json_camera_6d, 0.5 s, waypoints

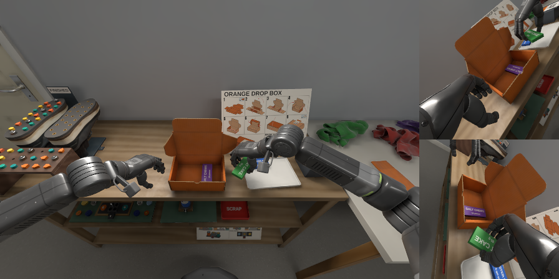R 124 106 616, 2 70 71, -80 -41 44, 39, tips 15 19 124, 21 73 125, 4 74 125, -13 73 122, -28 70 109. L -190 134 568, 14 63 76, -43 73 -53, 45, tips 15 -17 124, 21 -77 126, 4 -77 126, -12 -78 122, -28 -80 109. Base. Head 0 42. Camera 1408, 0 -73 -69
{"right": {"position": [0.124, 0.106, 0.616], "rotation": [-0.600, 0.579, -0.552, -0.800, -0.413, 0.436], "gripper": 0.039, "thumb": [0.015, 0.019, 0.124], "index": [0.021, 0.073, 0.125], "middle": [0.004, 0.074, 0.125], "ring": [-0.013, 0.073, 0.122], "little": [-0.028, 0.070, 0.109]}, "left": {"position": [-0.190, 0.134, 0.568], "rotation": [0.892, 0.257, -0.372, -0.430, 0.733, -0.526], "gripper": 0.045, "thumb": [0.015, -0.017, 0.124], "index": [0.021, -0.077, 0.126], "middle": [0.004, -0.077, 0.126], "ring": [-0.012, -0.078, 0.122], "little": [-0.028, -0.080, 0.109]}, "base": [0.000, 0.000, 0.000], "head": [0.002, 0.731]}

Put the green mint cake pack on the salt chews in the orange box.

{"right": {"position": [0.013, 0.095, 0.626], "rotation": [-0.098, 0.709, -0.698, -0.995, -0.071, 0.068], "gripper": 0.024, "thumb": [0.015, 0.030, 0.122], "index": [0.021, 0.065, 0.124], "middle": [0.004, 0.071, 0.124], "ring": [-0.012, 0.071, 0.121], "little": [-0.028, 0.069, 0.109]}, "left": {"position": [-0.190, 0.134, 0.568], "rotation": [0.892, 0.257, -0.372, -0.430, 0.733, -0.527], "gripper": 0.045, "thumb": [0.015, -0.016, 0.124], "index": [0.021, -0.077, 0.126], "middle": [0.004, -0.077, 0.126], "ring": [-0.012, -0.078, 0.122], "little": [-0.028, -0.080, 0.109]}, "base": [0.000, 0.000, 0.000], "head": [0.002, 0.731]}
